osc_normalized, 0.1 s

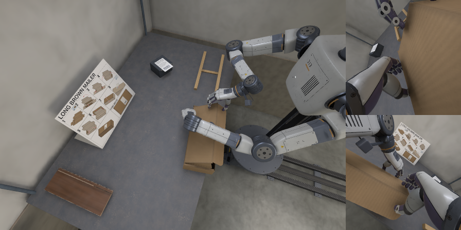R 504 5 156, 19 10 -98, 96 -23 16, 64, tips 15 5 124, 21 84 125, 4 84 125, -13 84 121, -27 86 109. L 652 41 66, 13 -3 -99, 17 99 -1, 59, tips 15 -10 125, 21 -84 125, 4 -83 125, -13 -84 122, -27 -86 109. Base. Camera 757 527 982, -1 -50 -86, -100 4 0

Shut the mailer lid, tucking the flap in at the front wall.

[0.024, -0.006, -0.016, -0.012, -0.045, 0.002, -0.03, 0.001, 0.011, -0.001, 0.000, 0.000, 0.000, 0.000, 0.000, 0.000, 0.000, 0.000, 0.000, 0.000, 0.000, 0.000, 0.000, 0.000, 0.000, 0.000, 0.000, 0.000, -0.23, 0.000, 0.000, 0.000, 0.000, 0.000, 0.000, 0.000, 0.000, 0.000, 0.000, 0.000, 0.000, 0.000, 0.000, 0.000, 0.000, 0.000, 0.000]
